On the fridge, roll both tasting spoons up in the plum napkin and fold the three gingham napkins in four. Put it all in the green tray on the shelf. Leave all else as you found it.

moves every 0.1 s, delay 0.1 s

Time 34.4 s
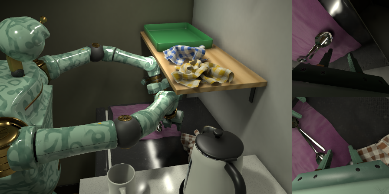C529 R527669476517589542592500462051e484608389 L520669524527591470574500567049e436600541

hold
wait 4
R499498500
hold
hold
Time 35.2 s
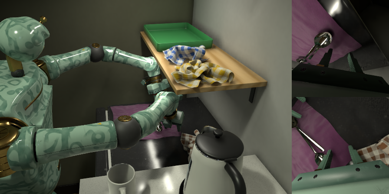C529 R527669476518589543592500462051e484608389 L521669524528591470574500567049e436600541

hold
R499501499 L499501500
R499503499 L498502500
hold
hold
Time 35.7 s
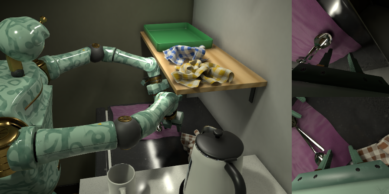C529 R527670476518589542592500462051e484609389 L520670524528591470574500567049e435601541

hold
R499501500 L499500499
L499501499
hold
hold
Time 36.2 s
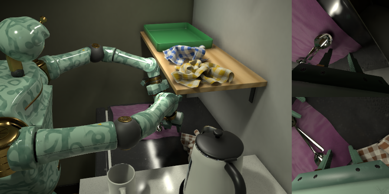C529 R527670476518589543592500462051e484609389 L520670524528591470574500567049e435601541

hold
R499501499 L500501500
hold
R500501500
R500500500
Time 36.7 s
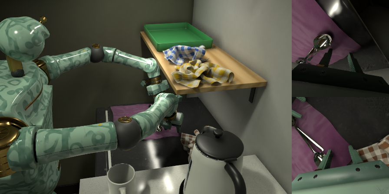C529 R527671476518589543592500462051e484609389 L520671524528591470574500567049e435601541

R499500500500500500497
R499500500500500500496 L499500500
hold
R500500500500500500503
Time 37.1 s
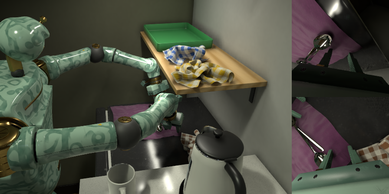C529 R527671476518589543592500462047e484609389 L520671524528591470574500567049e435601541

hold
hold
hold
R499501499 L500500500
L500501500
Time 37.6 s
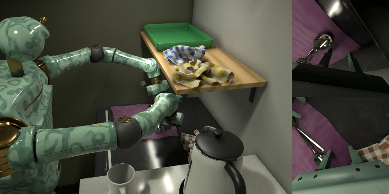C529 R527671476518589543592500462050e484609389 L520671524528591470574500567049e435601541

hold
R500502500
hold
hold
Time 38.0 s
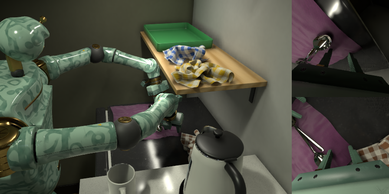C529 R527671476518589543592500462050e484609389 L520671524528591470574500567049e436601541

L500501499
hold
L500501500
hold
